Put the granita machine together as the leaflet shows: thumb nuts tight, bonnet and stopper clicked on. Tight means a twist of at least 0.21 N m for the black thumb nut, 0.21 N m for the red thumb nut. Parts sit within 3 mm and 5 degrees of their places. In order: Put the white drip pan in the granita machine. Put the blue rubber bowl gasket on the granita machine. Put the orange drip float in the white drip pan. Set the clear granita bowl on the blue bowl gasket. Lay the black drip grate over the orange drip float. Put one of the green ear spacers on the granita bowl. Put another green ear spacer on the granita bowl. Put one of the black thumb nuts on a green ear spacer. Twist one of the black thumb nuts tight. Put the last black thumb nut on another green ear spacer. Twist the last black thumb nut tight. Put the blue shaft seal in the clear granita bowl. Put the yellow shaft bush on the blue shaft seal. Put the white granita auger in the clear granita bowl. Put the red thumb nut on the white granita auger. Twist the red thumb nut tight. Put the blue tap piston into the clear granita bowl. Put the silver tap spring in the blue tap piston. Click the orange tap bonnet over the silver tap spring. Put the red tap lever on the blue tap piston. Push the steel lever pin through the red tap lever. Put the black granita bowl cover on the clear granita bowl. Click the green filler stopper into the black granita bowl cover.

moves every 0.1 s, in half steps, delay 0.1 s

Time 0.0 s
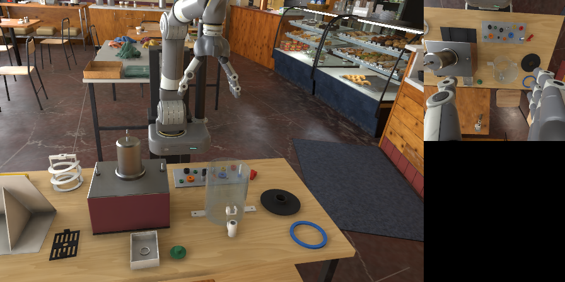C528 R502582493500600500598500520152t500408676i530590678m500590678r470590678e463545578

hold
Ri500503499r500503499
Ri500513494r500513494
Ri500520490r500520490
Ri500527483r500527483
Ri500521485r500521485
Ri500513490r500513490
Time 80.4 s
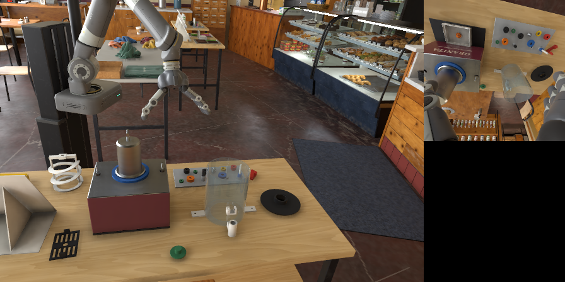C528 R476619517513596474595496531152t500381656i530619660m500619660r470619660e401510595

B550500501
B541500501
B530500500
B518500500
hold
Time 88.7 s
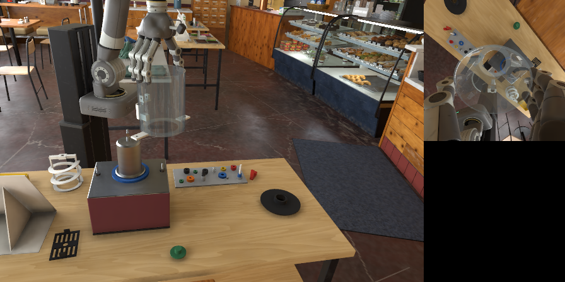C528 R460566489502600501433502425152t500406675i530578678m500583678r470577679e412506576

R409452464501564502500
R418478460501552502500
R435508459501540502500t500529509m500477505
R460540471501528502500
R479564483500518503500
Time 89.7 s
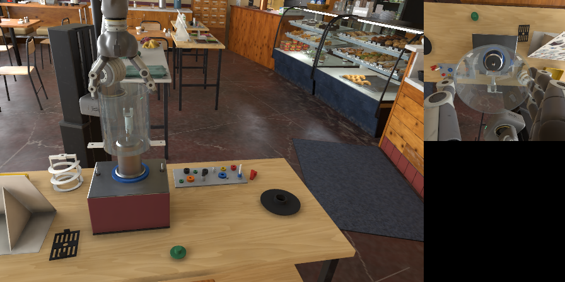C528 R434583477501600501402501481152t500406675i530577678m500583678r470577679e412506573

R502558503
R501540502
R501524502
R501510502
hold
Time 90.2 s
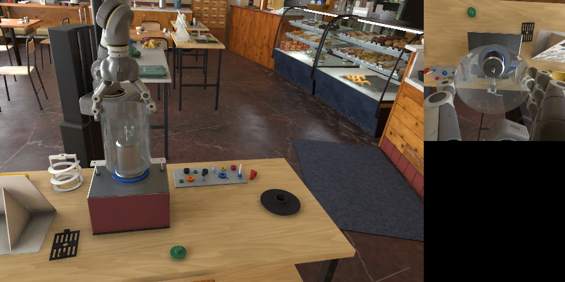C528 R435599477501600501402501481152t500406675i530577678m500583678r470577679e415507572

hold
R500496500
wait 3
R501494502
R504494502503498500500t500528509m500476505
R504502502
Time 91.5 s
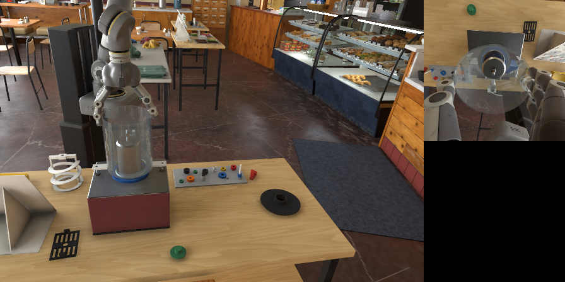C528 R435603478501600501402501479152t500406675i530577678m500583679r470576679e417508571

R498516501
R500510500
R500502500
hold
hold
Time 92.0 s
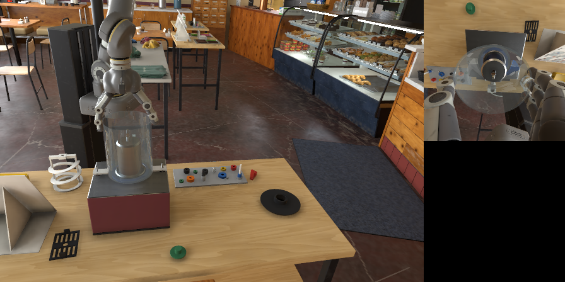C528 R435607478501600501402501480152t500405675i530577678m500583679r470576679e419508570

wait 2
R500500500t500514506i500492502m500488503r500493502
Rt500501500i500500501m500500501r500500501
Rt500499500i500502500m500502500r500502500
Rt500498499i500503500m500502500r500503500
Rt500497498i500503500m500503500r500503500
Rt500493496i500508500m500509498r500510499
Rt500485490i500522492m500516492r500522492
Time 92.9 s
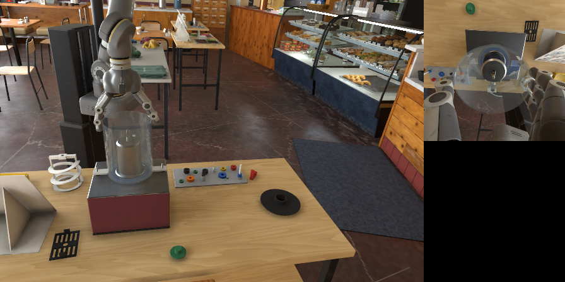C528 R435607478501600501402501480152t500402673i530581678m500586678r470580679e419509570

Rt500490493m500514493r500520492
Rt500497497m500509494r500513493
Rt500502501i500505497
hold
Ri500501499
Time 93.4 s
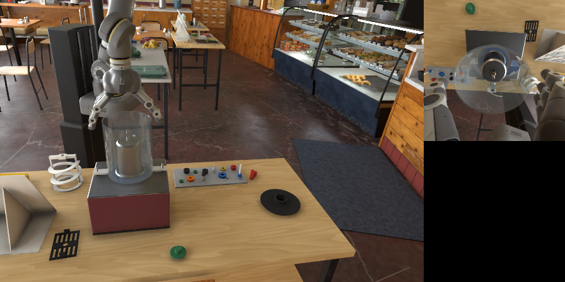C528 R435607478501600501402501480152t500393667i530602671m500603670r470602671e419509570

R500494500
R500482500
R498470501
R498460501
R500462500
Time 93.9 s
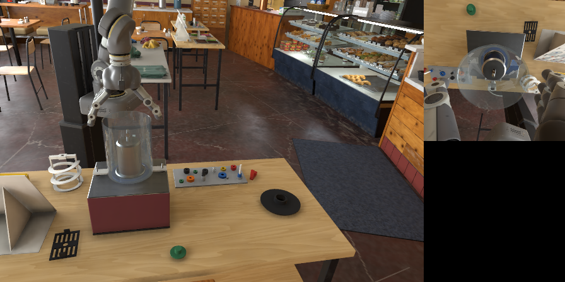C528 R435603478501600501402501480152t500394668i530603670m500603670r470603670e417508570

R502474499
R500488500500500500500
hold
R501498502
hold
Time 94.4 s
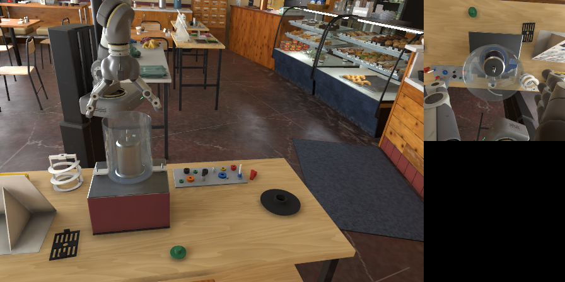C528 R435597478501600501402501480152t500394668i530603670m500603670r470603670e415507572

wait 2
Rr500501500
Rt500502501i500504499m500498501r500504498
Rt500506504i500507497m500494504r500511495
Rt500510507i500512494m500490507r500516491
Rt500511507i500514491m500490507r500516489
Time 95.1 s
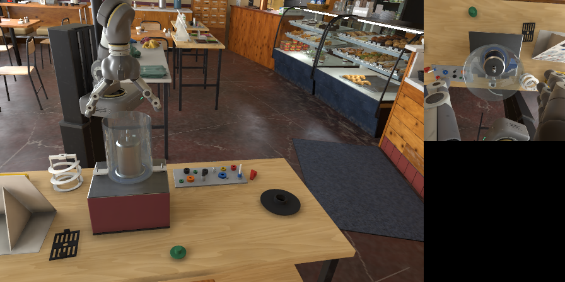C528 R435597478501600501402501480152t500397670i530609668m500600672r470612666e415507572

Rt500509505i500510493m500492505
Ri500509493
hold
hold
R499488498
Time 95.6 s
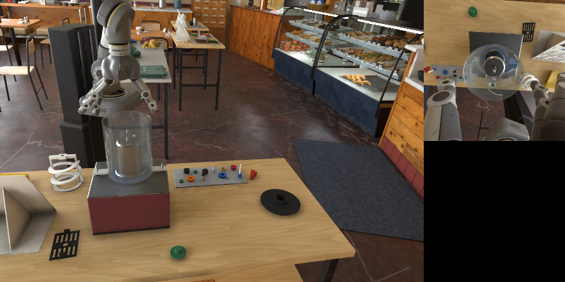C528 R435597478501600501402501480152t500407676i530625657m500591678r470624657e415507572

R497476500
R498464501
R501460502
R502466499
R500480500
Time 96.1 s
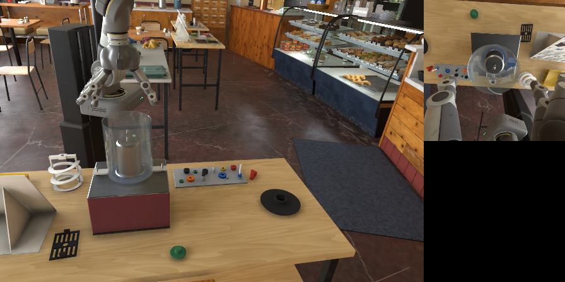C528 R435589478501600501402501480152t500408676i530625657m500590678r470624657e413506572

R500492500
R500498500
hold
hold
B501500497
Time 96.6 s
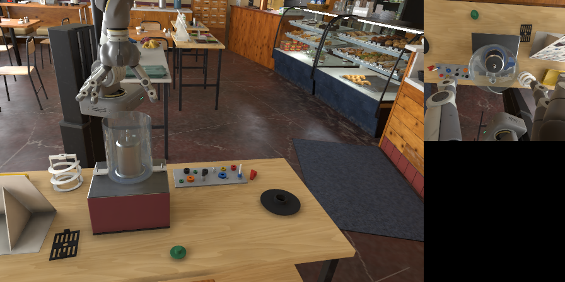C528 R435587478501600501402501480152t500408676i530625657m500590678r470624657e413506573

B504500489
B507500477
B511500465
R499500498 B515499455
R499500498 B518499446
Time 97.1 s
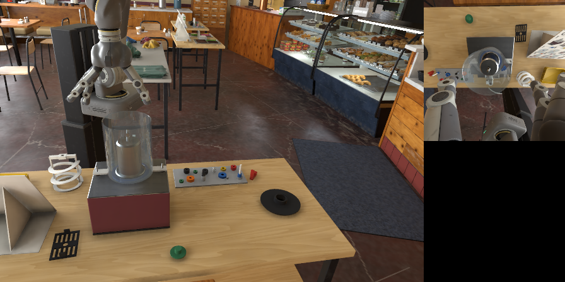C528 R429587472501600501401501488152t500408676i530625657m500590678r470624657e414506569

B520499439
B522499432
R497500500 B524498427
B525498425
B525498426
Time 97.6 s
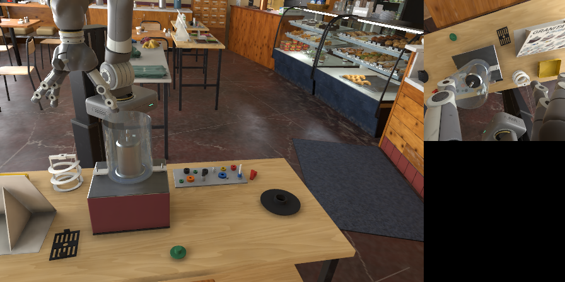C528 R407587458501600501401501514152t500408676i530625657m500590678r470624657e418506556

B524498427
B523498430
R500500500 B521499436
B519499443
B517499450
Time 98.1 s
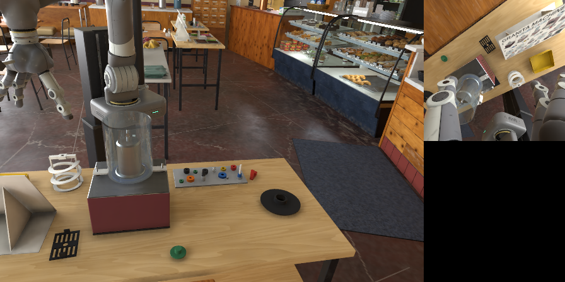C528 R383587449502600500408501540152t500408676i530625657m500590678r470624657e419506541

B514499459
B510499471
R501500502 B505500482
R503500500
R503498500
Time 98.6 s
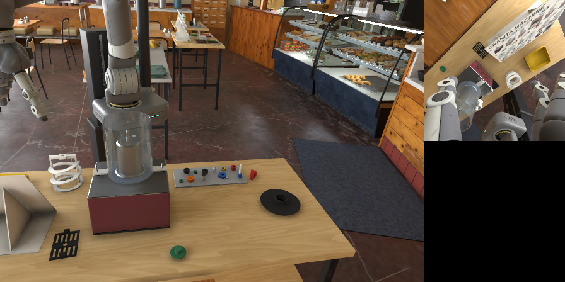C528 R371587448502600500414501550152t500408676i530625657m500590678r470624657e418506533

hold
R500500500
hold
hold
hold
R516504498500502500500t500505500m500495500
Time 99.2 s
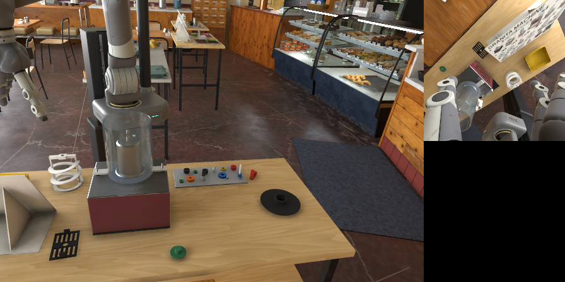C528 R371587448502600500414501550152t500408676i530625657m500590678r470624657e418506533

R535512496500504500500t500512500m500488500
R558528490500508500500t500511500
R576544487500512500500t500510499m500490499
R585564482501518502500t500507499m500491499
R585578480500522503500t500507500m500496500
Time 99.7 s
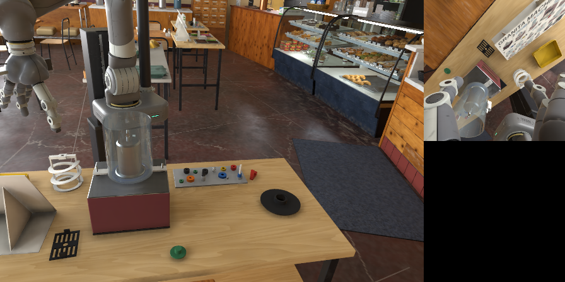C528 R386595445502600500418501557131t500421676i530625657m500575678r470624657e421506535

R580590479498524501500t500501500m500499500
R568598477500526500500t500503502i500497502m500487502r500497502
R554606476500526500500t500499500i500499500m500498500r500501500
R542612475498528501500t500503500m500495500r500501500
R527616476498530501500t500514500i500496503m500484500r500496503
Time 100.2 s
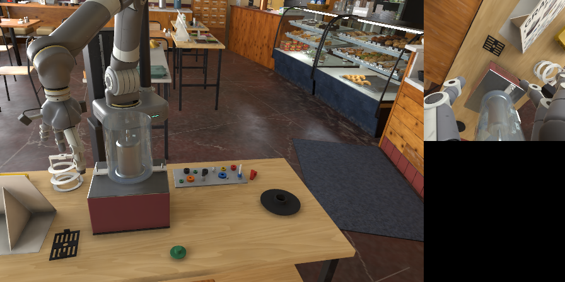C528 R405623439500600502434499576119t500425677i530623658m500567679r470624657e434512524

R514618476497528500500t500501500i500501500m500500499r500499500
R496618475497528500500t500499499m500508499r500502498
R483618478498528501500i500503498r500503497
R471614479498524501500t500498499r500503497
R459610479497522500500r500503497
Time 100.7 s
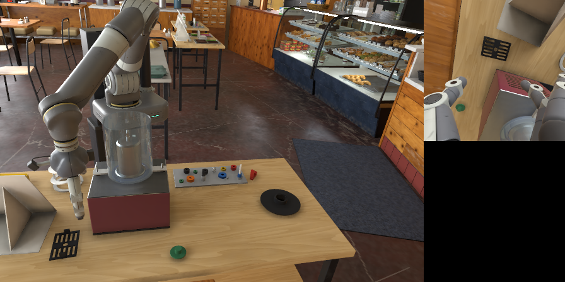C528 R406656433499600503458497591118t500428676i530625657m500569678r470619662e445528504

R453598481497520500500r500507494
R451584485497516500500r500507494
R456566489497510500500r500505496
R464552492498506501500r500502498
R479538496
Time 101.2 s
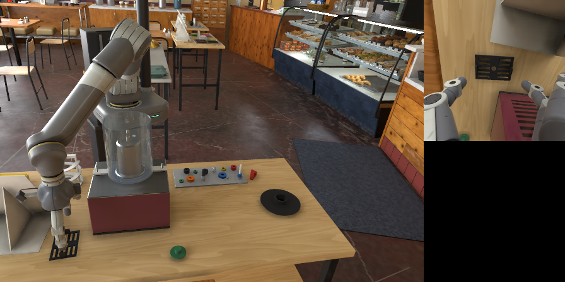C528 R394680429500600503472497596119t500428676i530625657m500570678r470623658e442545486

R493526498r500502498
R497512500r500503497
R498504501
hold
Rr500504496
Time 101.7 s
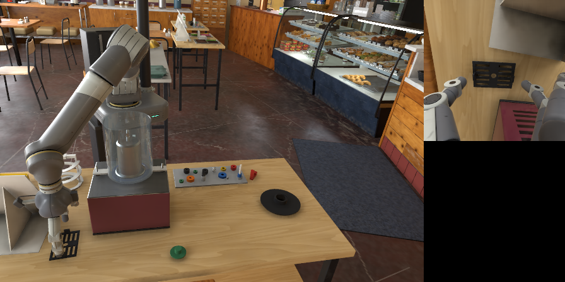C528 R392685428499600502472498596119t500428676i530625657m500570678r470622660e440549483

hold
hold
R503508500500502500500
R506518501
R503526500
R500530500
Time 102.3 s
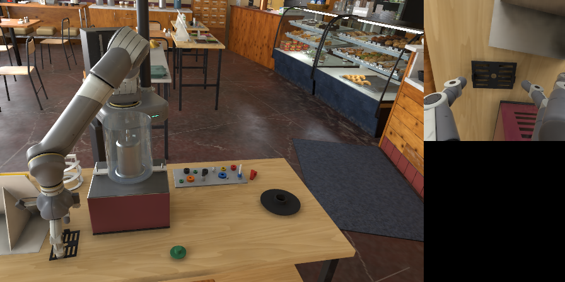C528 R393687428499600502473498596119t500428676i530625657m500570678r470622659e440551482

R500524500
R500516500
hold
hold
hold
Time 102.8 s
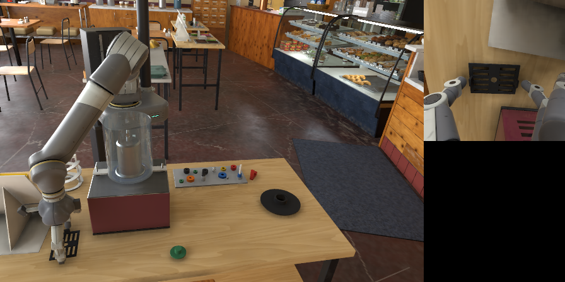C528 R393692428499600502473498596119t500428676i530625657m500570678r470622659e440554480

R500500500t500508500m500491500r500503497
Rt500512500m500488500
Rm500488500
Rt500507500m500495500r500503497
Rt500496500i500499501
Rt500499501i500496503m500491501r500500499
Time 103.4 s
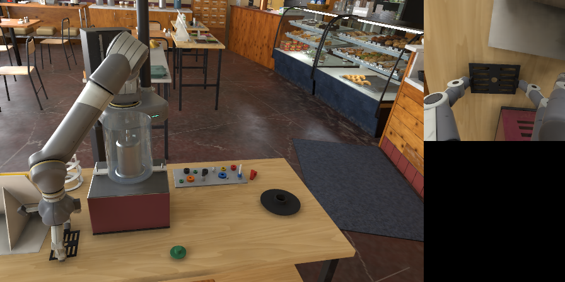C528 R393692428499600502473498596103t500436676i530625657m500561678r470621660e440554480

Rt500501501i500491507m500489501r500495504
Rt500508500m500489500r500493505
Rt500509500i500492506r500494504
Ri500492506r500497502
Rt500507500i500492505r500500499
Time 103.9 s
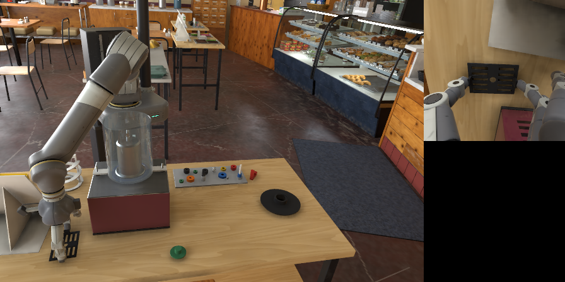C528 R393692428499600502473498596101t500434676i530616664m500558678r470609670e440554480

R500492500i500492505m500489500r500502499
R500478500i500492505
R500454500i500492505
R500430500i500492504
R498418501i500493503r500501499
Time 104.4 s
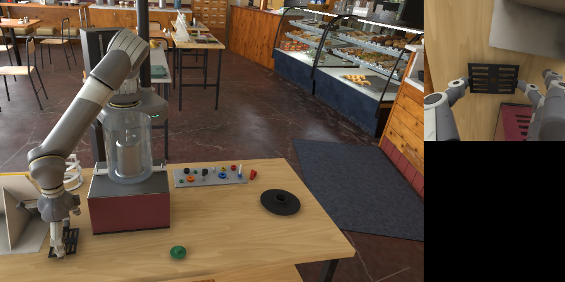C528 R393687428499600502473498596101t500434676i530603672m500559678r470607671e440550482

R501420502
R500428500i500496502
R500434500
R500430500
R500418500
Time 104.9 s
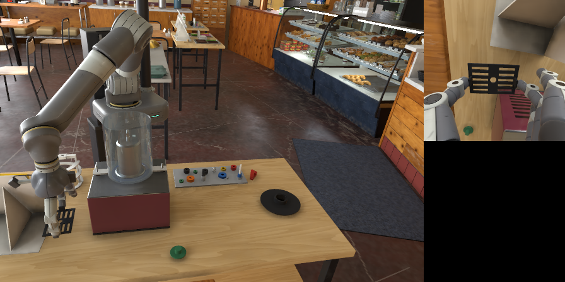C528 R393666429499600501473498596101t500434676i530595676m500559678r470603673e442539492

R500402500
R500390500
R500386500
R499390498e481458545
R499400498e481466537
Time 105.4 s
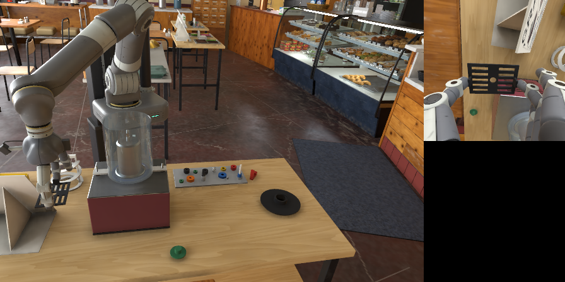C528 R393638429499600501473499596102t500434676i530594677m500559678r470603673e441527504

R499414498502500499500
R502436499
R502460499
R500496500
R499534498
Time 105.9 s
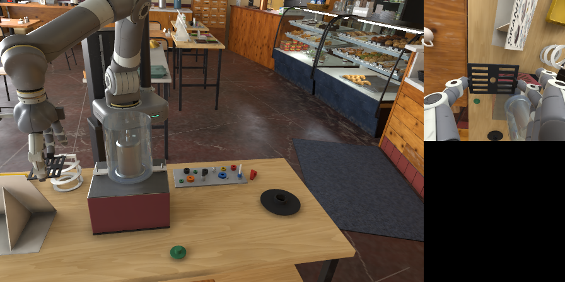C528 R393617429500600501473498596102t500434676i530594677m500559678r470603673e437520512

R502558499
R502560499
R500548500
R498532501
R500518503
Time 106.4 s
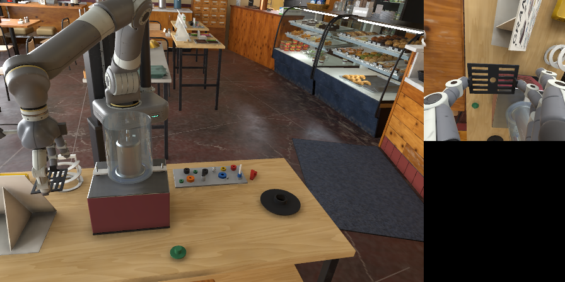C528 R393630428500600502473498596102t500434676i530594677m500559678r470603673e439524506

R501506502
hold
hold
hold
B498500501
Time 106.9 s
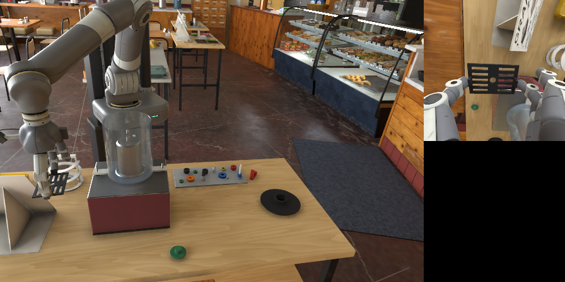C528 R393632429500600502473498596102t500434676i530594677m500559678r470603673e439525506

B493500504
B485500509
B476500514
B468499519
B462499523
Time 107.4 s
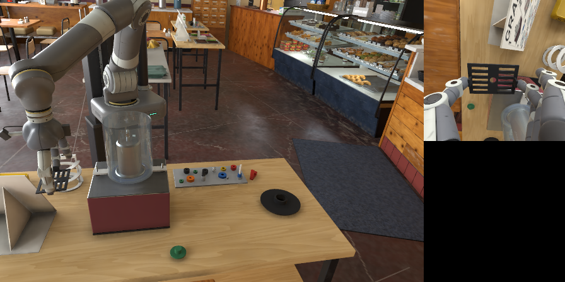C528 R392632435500600502470498595102t500434676i530594677m500559678r470603673e437525512

R501500502 B455499525
B449499528
B444498532
B440498535
B436498535
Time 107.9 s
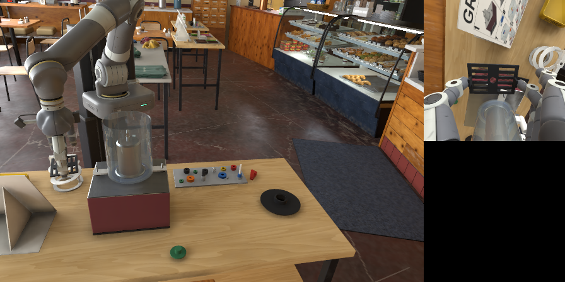C528 R391632456499600502460498591102t500434676i530594677m500559678r470603673e427525536

B434498537
B432497539
R502500499 B431497539
B431498537
B433498536
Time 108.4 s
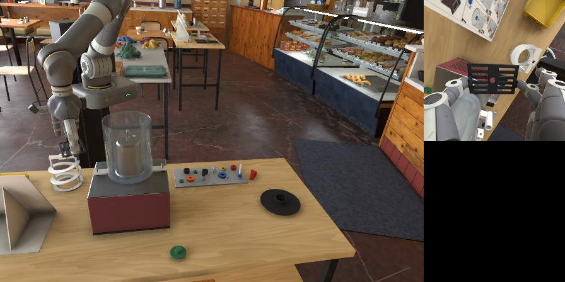C528 R384632485499600502447498584102t500434676i530594677m500559678r470603673e409525569

B435498537
B438498535
B442498533
B448498530
B454498525
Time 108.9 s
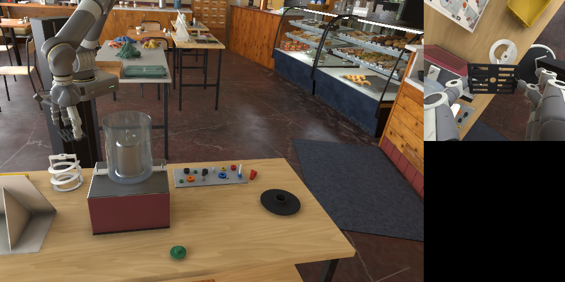C528 R374632510499600501435498576102t500434676i530594677m500559678r470603673e386525597

R502500499 B459499521
B466499517
R497500500 B474499515
B482499510
B490499505
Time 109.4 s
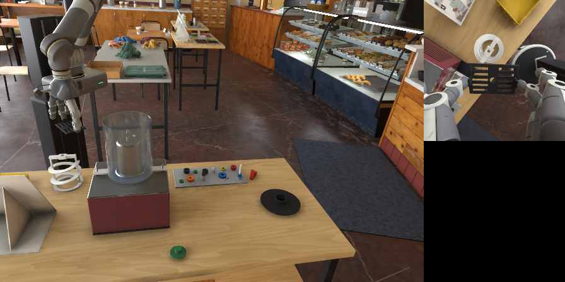C528 R367632523499600501430498571102t500434676i530594677m500559678r470603673e371524612

hold
R502500499
hold
hold
hold
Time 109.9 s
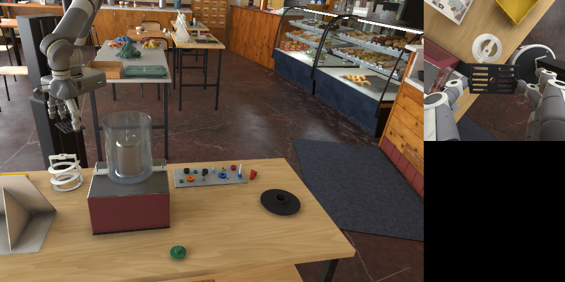C528 R366632524499600501430498571102t500434676i530594677m500559678r470603673e369525614

hold
R509506511502490499500 B500500500
R518514524502476499500
R528522536503460498500
R537528545505446496500
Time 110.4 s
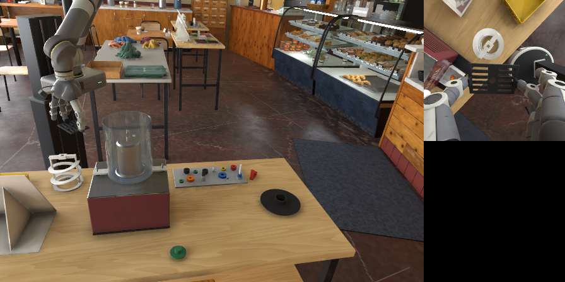C528 R369634527499600502421498561102t500434676i530594677m500559678r470603673e369524615

R539530543505434496500
R542530541505428496500
R542530538508426497500
R540528535509426498500
R539526531507426500500
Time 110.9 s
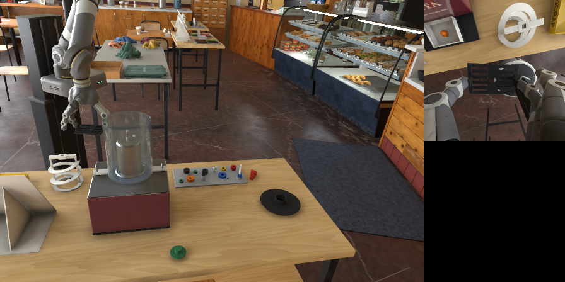C528 R380643539499600508400499498102t500434676i530594677m500559678r470603673e366522616

R539526528508426501500
R541526527508428501500
R541526524507428502500
R540524519505426504500
R542524518505426504500
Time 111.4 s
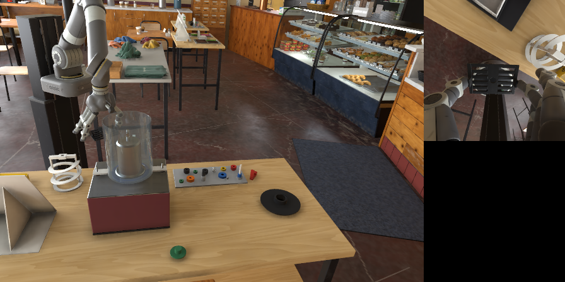C528 R392650546490599511427500432102t500434676i530594677m500559678r470603673e369524614

R542526515506428505500
R540526512505428506500
R540526509502426506500
R543524507502426506500
R544524501500426507500
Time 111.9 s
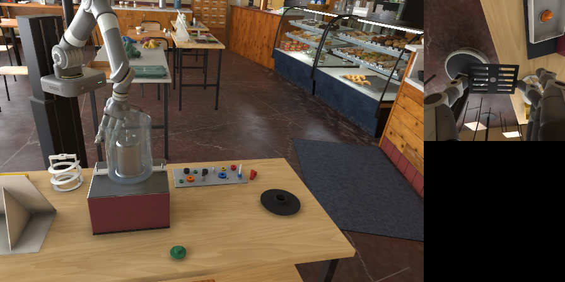C528 R403658549478598504491502400102t500434676i530594677m500559678r470603673e375529613

R543526497498426507500
R542524493498428507500
R542522485498426507500
R540522477496426505500
R538520471495426504500
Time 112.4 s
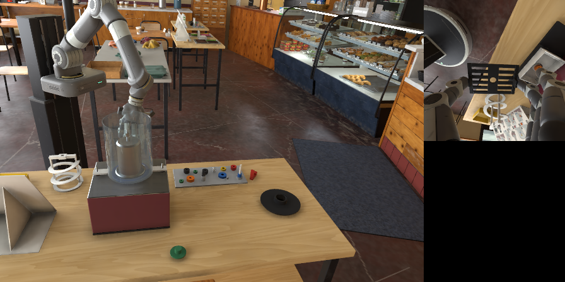C528 R415665546475596485560503420102t500434676i530594677m500559678r470603673e381535613

R535518463494426505500
R531518456492426503500
R528518448492426503500
R523514442493428500500
R520512434492434499500
